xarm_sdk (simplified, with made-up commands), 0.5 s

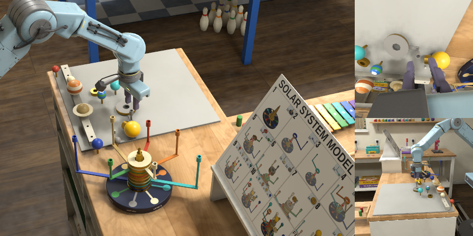R 637 118 85, 0 0 -100, 35 -94 0, 28. Base. Camera 239 -1226 1236, 29 70 -66, 94 -35 4
arm.set_servo_cartesian([637.0, 118.5, 84.9, -179.9, 0.2, 20.3])
arm.set_gripper_position(331)
base.move(0.0, 0.0, 0.0)

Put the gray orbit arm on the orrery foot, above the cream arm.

arm.set_servo_cartesian([636.9, 117.5, 60.3, -179.9, 0.2, 19.8])
